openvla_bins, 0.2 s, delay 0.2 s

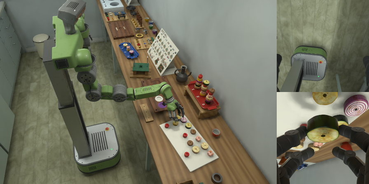R 292 185 1484, 46 82 33, 61 -56 56, 41, tips 18 -28 146, 18 29 147, -18 22 146, -18 -22 145. L -559 -542 2135, 0 70 71, 93 -26 26, 126, tips 18 74 147, 18 -74 147, -18 -74 147, -18 74 147. Base. Camera 2141, 0 -70 -71

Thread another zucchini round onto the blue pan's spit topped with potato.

109 88 137 128 113 114 52 128 128 128 128 128 128 128 128 128 128 128 128 128 128 128 128 128 128 255 128 128 128 128 128 128 128 128 128 128 128 128 128 128 128
